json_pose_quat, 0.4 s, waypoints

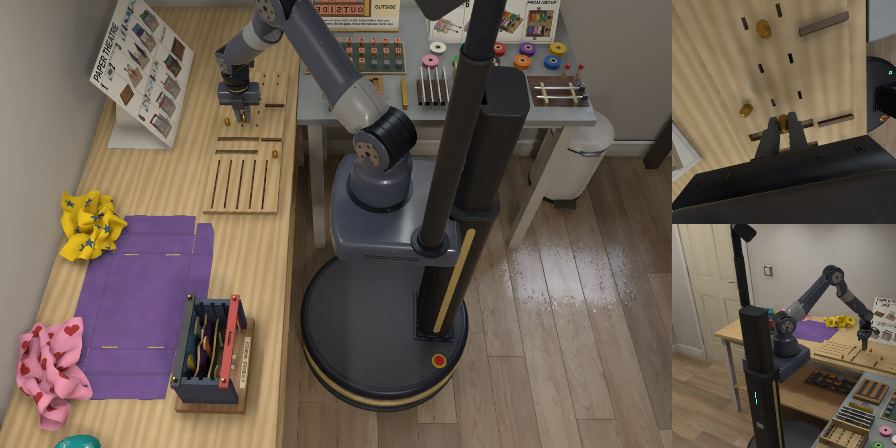R 459 -297 65, 0 -1 -100, -100 -7 0, 15. Base. Camera 104 876 1293, 4 -56 -83, -100 -7 0
{"arm": {"position": [0.459, -0.297, 0.065], "rotation": [0.001, 0.730, -0.684, 0.002], "gripper": 0.015}, "base": [0.000, 0.000, 0.000]}

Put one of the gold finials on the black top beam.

{"arm": {"position": [0.459, -0.155, 0.116], "rotation": [0.001, 0.730, -0.684, 0.001], "gripper": 0.000}}
